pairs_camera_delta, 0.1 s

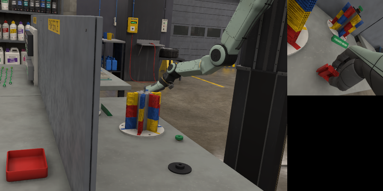R 34 72 1733, -5 92 39, -99 -10 10, 15, tips 20 38 149, 31 72 150, 8 73 150, -13 48 79. Base. Camera 510, 7 -97 -23

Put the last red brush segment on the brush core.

position x=+0 y=-1 z=-1 grip=-15 thumb thumb_x=+2 thumb_y=+17 thumb_z=-6 index index_x=-2 index_y=-10 index_z=-3 middle middle_x=-1 middle_y=-8 middle_z=-3 ring ring_x=+0 ring_y=+0 ring_z=-3 | base forward=+0 left=+0 turn_left=+0.0
